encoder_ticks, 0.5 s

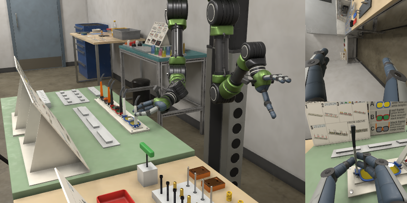R joints -63 20 76 -57 -33 158, 536 276 959, 96 -11 -27, -11 -99 1, 0, tips 0 -9 144, 12 6 146, -12 7 145. L joints 80 0 140 0 -108 0, 162 690 1087, 17 94 -31, -5 -31 -95, 126, tips 0 75 145, 12 -74 147, -12 -74 147. Torso joints 619. Base. Camera 1015 1537 1429, -38 -87 -30, -91 41 -2
1337,2271,2918,1402,1672,3846,0,0,-9,144,12,6,146,-12,7,145,2961,2044,3646,2050,818,2047,126,0,75,145,12,-74,147,-12,-74,147,619,0,0,2048

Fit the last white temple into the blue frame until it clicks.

1337,2274,2898,1384,1680,3869,0,0,12,133,12,-15,134,-12,-13,134,2959,2046,3644,2049,817,2047,126,0,75,145,12,-74,147,-12,-74,147,618,0,0,2048
